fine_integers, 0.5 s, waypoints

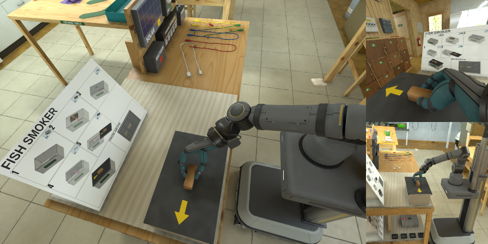R 488 252 137, 1 77 -64, 100 -2 -1, 18, tips 12 24 104, 19 54 105, 4 54 105. Base. Camera 428 431 655, 20 -55 -81, -96 -26 -6
48775,25152,13660,-17243,-16802,-7924,1812,1198,2353,10405,1934,5408,10528,435,5443,10543,0,0,0

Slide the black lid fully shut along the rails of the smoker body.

48676,25355,13632,-17150,-16726,-7816,2171,1145,2236,10402,1907,5654,10543,425,5698,10558,-19,-61,2
